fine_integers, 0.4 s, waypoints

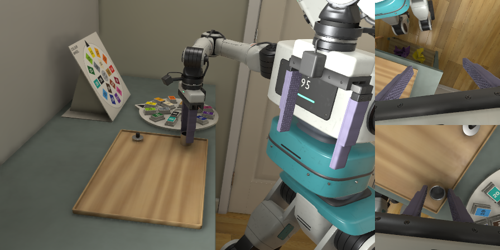R 298 -308 38, 0 0 -100, -13 -99 0, 52. L 319 222 285, 0 0 -100, 0 100 0, 128. Base. Camera 760 633 551, -40 -82 -41, -91 40 8
29812,-30790,3838,-31348,1988,-1,5194,31943,22231,28513,-14,31413,-41,12800,0,0,0

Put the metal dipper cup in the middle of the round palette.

29806,-30798,3842,-31344,2029,-5,3317,31962,22218,28542,-13,31413,-38,12800,-8,1,0
